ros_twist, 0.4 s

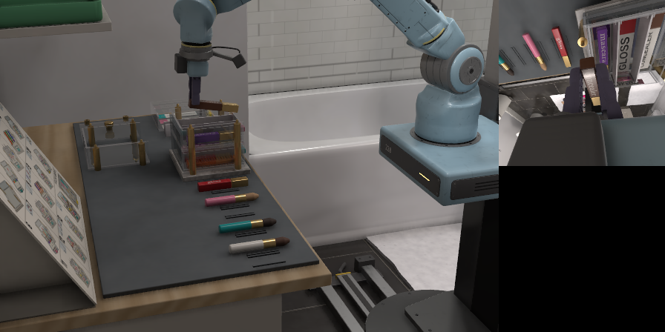R 674 0 197, 7 0 -100, 1 -100 0, 16. Base. Camera 967 1447 665, -25 -89 -39, -96 28 -1

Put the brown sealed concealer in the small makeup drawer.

twist: {linear: {x: -0.007, y: -0.214, z: -0.004}, angular: {x: 0.00, y: -0.22, z: 0.00}}
gripper: {position: 0.011}
cmd_vel: {linear: {x: 0.000, y: 0.000}, angular: {z: 0.000}}
